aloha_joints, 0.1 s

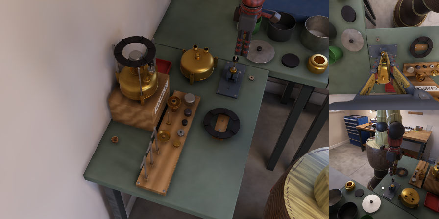R joints 24 13 29 88 0 49 -49, 560 -230 182, 0 0 -100, -43 90 0, 13. Torso joints 265. Camera 83 616 1162, 41 -40 -82, -71 -70 -2
[0.412, 0.226, 0.512, 1.544, 0.001, 0.856, -0.858, 0.09, 0.265]

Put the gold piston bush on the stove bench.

[0.442, 0.168, 0.547, 1.624, 0.001, 0.801, -0.887, 0.05, 0.265]
